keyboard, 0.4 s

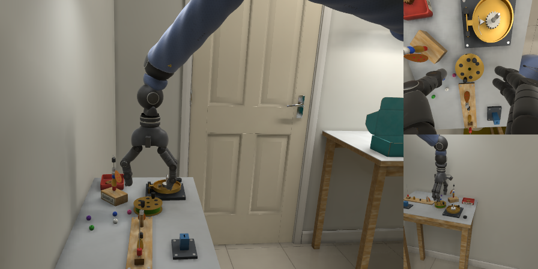R -142 412 995, 0 100 -1, 100 0 1, 104, tips 0 -64 176, 15 62 178, -15 62 178. Base. Camera 505, 1 25 97, 100 -5 0

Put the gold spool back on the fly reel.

> a3 f28 s8 e2
